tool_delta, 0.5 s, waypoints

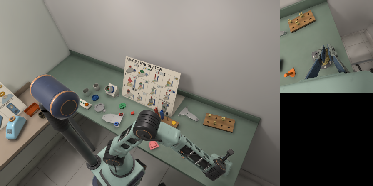R 256 1114 463, 37 80 48, 79 0 -61, 12. Base. Camera 1191, -13 73 67, 98 18 0

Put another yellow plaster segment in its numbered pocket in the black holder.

R500500500500500500515 B500500500
